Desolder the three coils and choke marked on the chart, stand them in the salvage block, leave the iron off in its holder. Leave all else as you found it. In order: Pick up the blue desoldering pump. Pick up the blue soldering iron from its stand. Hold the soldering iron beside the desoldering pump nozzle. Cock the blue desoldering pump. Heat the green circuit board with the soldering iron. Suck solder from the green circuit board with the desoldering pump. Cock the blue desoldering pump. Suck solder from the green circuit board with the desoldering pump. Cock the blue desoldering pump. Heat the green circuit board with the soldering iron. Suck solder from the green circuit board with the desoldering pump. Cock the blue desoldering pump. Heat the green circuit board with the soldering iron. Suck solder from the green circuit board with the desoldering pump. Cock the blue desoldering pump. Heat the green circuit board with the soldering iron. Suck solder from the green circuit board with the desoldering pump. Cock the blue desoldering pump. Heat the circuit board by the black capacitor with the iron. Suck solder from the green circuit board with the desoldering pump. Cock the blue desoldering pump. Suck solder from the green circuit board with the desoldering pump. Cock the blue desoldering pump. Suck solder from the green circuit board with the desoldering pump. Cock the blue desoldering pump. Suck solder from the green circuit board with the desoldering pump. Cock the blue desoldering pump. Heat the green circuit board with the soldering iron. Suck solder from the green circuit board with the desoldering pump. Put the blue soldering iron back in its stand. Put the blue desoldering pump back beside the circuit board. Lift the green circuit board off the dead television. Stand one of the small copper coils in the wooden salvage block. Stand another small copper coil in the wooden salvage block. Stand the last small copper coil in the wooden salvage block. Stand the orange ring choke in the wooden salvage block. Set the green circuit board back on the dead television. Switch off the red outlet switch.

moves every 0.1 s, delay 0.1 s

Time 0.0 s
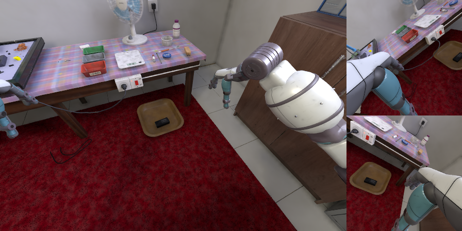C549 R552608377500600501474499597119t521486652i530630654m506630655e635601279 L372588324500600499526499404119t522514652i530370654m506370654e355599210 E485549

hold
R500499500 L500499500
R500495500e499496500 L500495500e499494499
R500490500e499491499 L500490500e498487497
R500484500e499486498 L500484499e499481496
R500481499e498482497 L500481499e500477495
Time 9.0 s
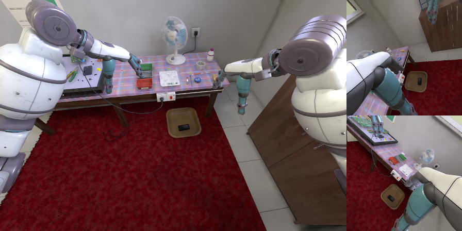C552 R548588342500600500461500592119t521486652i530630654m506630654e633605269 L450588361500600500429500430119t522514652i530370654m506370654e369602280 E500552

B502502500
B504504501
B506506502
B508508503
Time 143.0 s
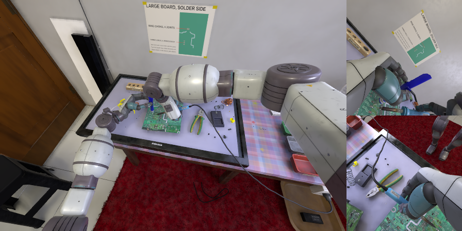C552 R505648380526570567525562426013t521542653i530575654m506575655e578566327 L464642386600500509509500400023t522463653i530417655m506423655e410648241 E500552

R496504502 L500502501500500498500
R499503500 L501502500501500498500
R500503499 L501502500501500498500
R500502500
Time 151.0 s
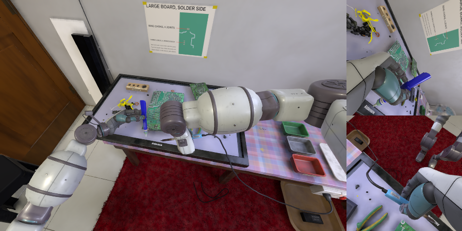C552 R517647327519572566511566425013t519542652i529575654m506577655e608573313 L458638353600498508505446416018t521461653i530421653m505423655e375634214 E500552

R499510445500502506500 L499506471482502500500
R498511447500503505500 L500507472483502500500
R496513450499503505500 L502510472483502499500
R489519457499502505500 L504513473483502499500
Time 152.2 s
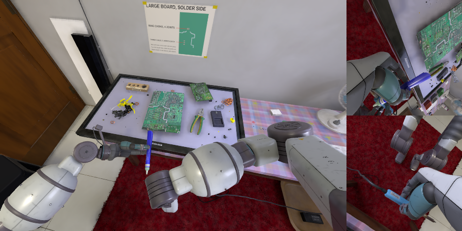C552 R496679284512575565491566426013t519542652i529575654m506577655e590608302 L467659319600500503500403475019t521461653i530421654m506423655e364625206 E500552

R481543491500500503500 L516527480487501500500
R487544496 L517524484490501500500
R491541501 L518523487494501500500
R496527510 L518521491497501500500
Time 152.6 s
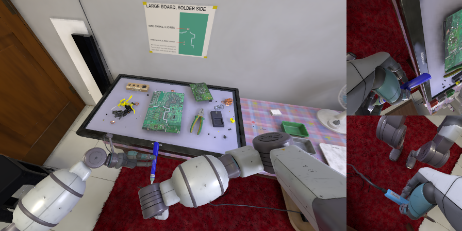C552 R488697280511575565489566426013t519542652i529575654m506577655e583616298 L474670312600499502499400492019t521461653i530421654m506423655e368628206 E500552

R499511520 L518521493
R501501528 L512518497
R501500528t504528489 L507516500
R501500519 L502509501
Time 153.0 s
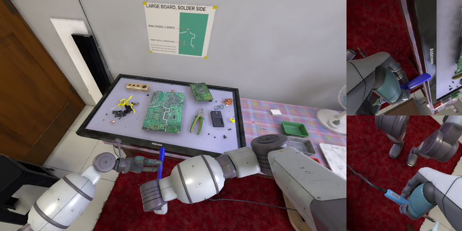C552 R488702288510575565489566426013t519542652i529575654m506577655e584614299 L480678310600499501499400494019t521461653i530421654m506423655e372632206 E500552

L500504500
hold
R500499500 L500500499500500501500
hold
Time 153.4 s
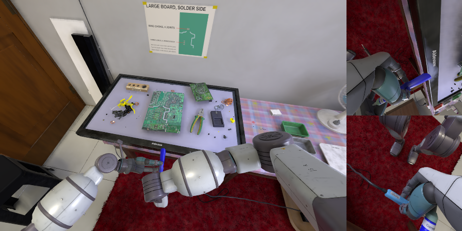C552 R488702292510575565489566426013t519542653i530575654m506577655e585613300 L480680310600499501499400494019t521461653i530421654m506423655e373632206 E500552

hold
hold
R500500499
R500500504 L499500501499499500500
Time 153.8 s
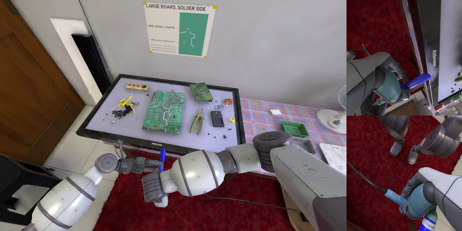C552 R488702292510575565489566426013t519542653i530575654m506577655e585613300 L480680310600500501500400494019t521461653i530421654m506423655e373632206 E500552

R500500512 L498501503497497500500
R500500518 L498501504497497500500
R501500518 L499501504
R501499516 L500500506
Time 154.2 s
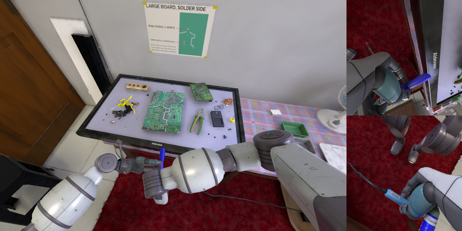C552 R488702296510575565489566426013t519542653i530575654m506577655e585611301 L479680311600500504500400497019t521461653i530421654m506423655e373632206 E500552

R500499514t505529489 L500499507
R500500514e500493506 L500499509
R500500517 L501499511
R501500520 L501499514
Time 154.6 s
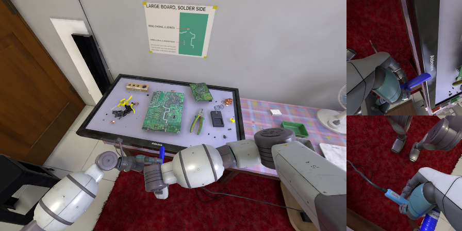C552 R488702302509574566489567427013t520542653i530575654m506577655e585609303 L479680314600500504500400497019t521461653i530420654m506423655e374633210 E500552

R501501521 L501498515
R501501523 L501498515
R501501523 L501498515m500509496
R502501522 L501499513
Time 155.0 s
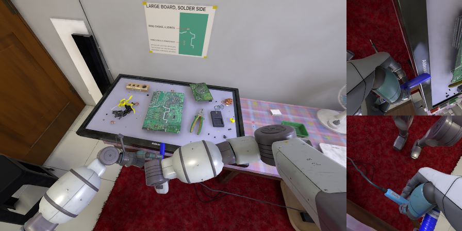C552 R488701308509573568490568428013t520542653i530575654m506577655e585608305 L479680320600500504500400497019t521460653i530420654m506422655e376635214 E500552

R502501520t505529489m500488495 L501499511
R502501517 L500499507
R502501514
R502502512
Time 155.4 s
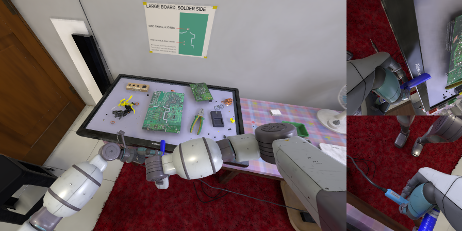C552 R488701312509572569490569429013t520542653i530575654m505576655e585607305 L480680324600500504500400497019t521460653i530420654m505422655e377635217 E500552

hold
hold
hold
L501500500499502499500t500495498i500504499m500505498
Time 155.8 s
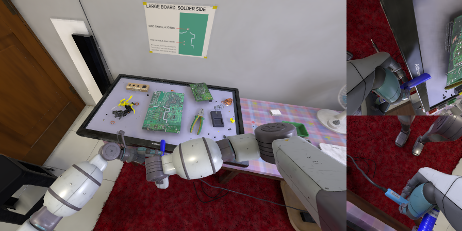C552 R488701312509571570490570430013t520542653i530575654m505576655e585607305 L480680324600500504500400496019t521460653i530420654m505422655e377635217 E500552

L501500500498504499500t501500500i500501500m500501500
L501501500497505500500t500501500i500499500m500499500
L501501500498504500500
L501501499498503500500t500501500i500501500
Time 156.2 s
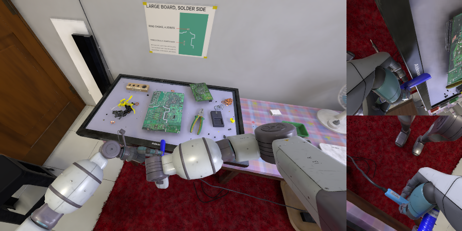C552 R488701312509571570490570430013t520542653i530575654m505576655e585607305 L480680324600500500500400499023t521461653i530417655m505420655e377635220 E500552

Lt500501500i500501500m500499500
Lt500503500i500499499m500498499
Lt500502500m500498499
hold
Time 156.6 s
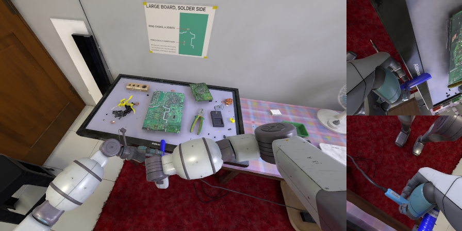C552 R488701312509571570490570430013t520542653i530575654m505576655e585607305 L480680323600500498500400500026t521463653i530415654m505418655e376635221 E500552

Lt500497501i500499501m500505500
L501502500i500498501
Lt500496500m500505500
Lt500499500i500502500m500501500
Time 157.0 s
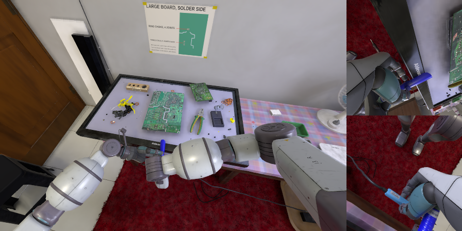C552 R488701312509571570490570430013t520542653i530575654m505576655e585607306 L480680323600500498500400500025t521462654i530413655m505421655e377635221 E500552

Lt501495498i500504499m501502499
hold
Li500503500m500503499
hold
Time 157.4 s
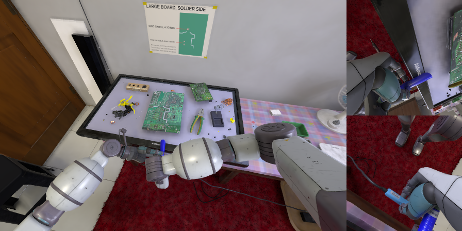C552 R488701312509571570490570430013t520542653i530575654m505576655e585607306 L480680323600500498500400500023t521461653i530415654m506421655e377635221 E500552

hold
hold
hold
hold
